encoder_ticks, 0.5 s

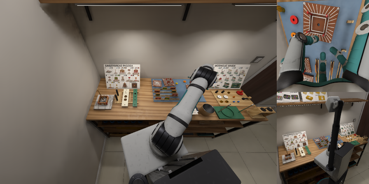R joints 59 61 60 -6 43 -161, 438 -663 1010, 8 -27 -96, -26 92 -28, 43, tips 0 -31 147, 112 -37 129, 17 24 147, -17 24 147, -112 -36 129. Torso joints 821. Base. Camera 12 157 1761, 58 -22 -78, -35 -94 0
2719,2738,2736,1982,2538,215,43,0,-31,147,112,-37,129,17,24,147,-17,24,147,-112,-36,129,821,0,0,2048

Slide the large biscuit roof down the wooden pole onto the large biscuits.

2717,2812,2713,1968,2487,231,61,0,-38,147,112,-36,130,22,31,147,-22,31,147,-112,-37,129,821,0,0,2048
